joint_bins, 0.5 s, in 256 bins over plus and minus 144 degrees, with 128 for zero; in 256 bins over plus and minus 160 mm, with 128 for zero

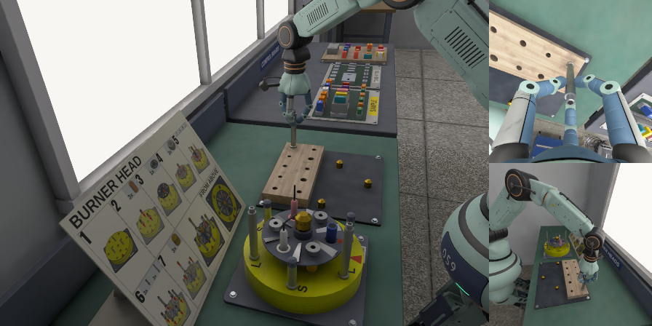R joints 56 39 79 7 59 58, 324 -487 978, 0 0 -100, -46 -89 0, 14, tips 0 -15 145, 13 7 145, -13 8 145. Torso joints 282. Base. Camera 542 529 1448, -5 -86 -51, -99 9 -5

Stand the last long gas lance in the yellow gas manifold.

128 127 127 128 130 128 41 128 144 117 110 118 111 146 117 111 128 128 128 128
